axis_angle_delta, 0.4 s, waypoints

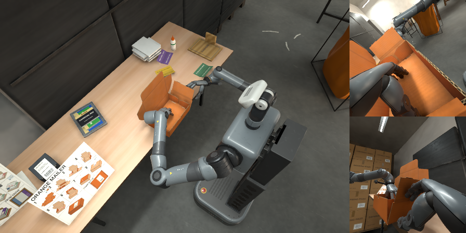R 480 -197 964, -2 89 -46, 66 36 66, 54, tips 17 11 124, 27 81 124, 6 82 125, -16 82 121. L 533 34 916, 2 -3 -100, -5 100 -4, 96, tips 17 14 121, 29 -106 123, 6 -108 124, -18 -107 121. Base. Camera 10 598 2237, 32 -40 -86, -82 -57 -4

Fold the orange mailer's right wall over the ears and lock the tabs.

right position: 2.4 1.1 1.2; rotation: -0.14 -0.85 0.50 17.4; gripper: 5.3; thumb: 0.0 0.0 0.0; index: 0.0 0.2 0.0; middle: 0.0 0.0 0.0; ring: 0.0 -0.1 0.0
left position: 0.1 0.1 -1.1; rotation: 0.65 0.72 -0.25 1.0; gripper: 8.9; thumb: -0.2 -0.8 0.2; index: 0.0 0.1 0.0; middle: 0.0 0.5 0.2; ring: 0.0 0.0 0.0
base: 0.0 0.0 0.0
